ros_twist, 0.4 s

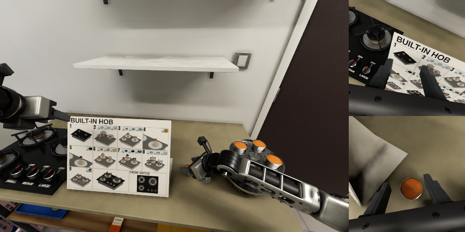R 479 -124 68, 58 41 -71, 58 -82 0, 64. L 507 303 326, 71 1 -71, 0 -100 -1, 53. Base. Camera 129 -12 540, 84 -12 -53, -14 -99 0

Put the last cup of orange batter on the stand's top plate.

right_twist: {linear: {x: 0.002, y: -0.003, z: -0.014}, angular: {x: 0.00, y: 0.00, z: 0.00}}
right_gripper: {position: 0.064}
left_twist: {linear: {x: 0.000, y: 0.000, z: 0.000}, angular: {x: 0.00, y: 0.00, z: 0.00}}
left_gripper: {position: 0.053}
cmd_vel: {linear: {x: 0.000, y: 0.000}, angular: {z: 0.000}}
